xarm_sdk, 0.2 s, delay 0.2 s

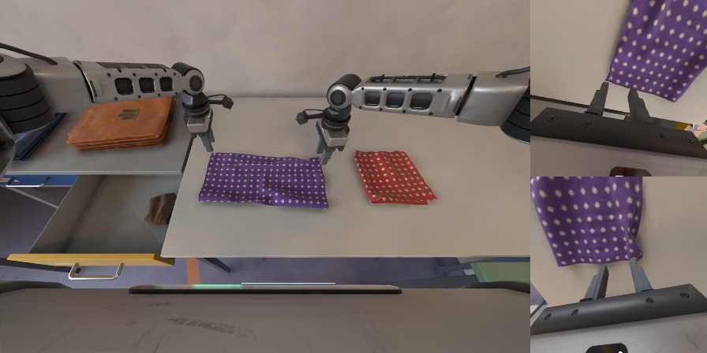R 478 -180 875, -7 0 -100, 99 8 -7, 37. L 528 182 877, -6 -2 -100, -100 -6 6, 35. Base. Head 0 57. Camera 110 0 1326, 54 0 -84, 0 -100 0
right.set_servo_cartesian([477.6, -179.9, 874.8, -176.0, -0.1, 94.7])
right.set_gripper_position(290)
left.set_servo_cartesian([527.5, 182.4, 876.7, 176.5, -0.8, -86.6])
left.set_gripper_position(271)
base.move(0.0, 0.0, 0.0)
head.move(0.0, 57.4)

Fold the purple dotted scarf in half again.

right.set_servo_cartesian([485.3, -170.2, 884.5, -177.7, -0.4, 108.8])
right.set_gripper_position(336)
left.set_servo_cartesian([500.8, 179.7, 891.8, 178.2, -2.0, -71.7])
left.set_gripper_position(317)
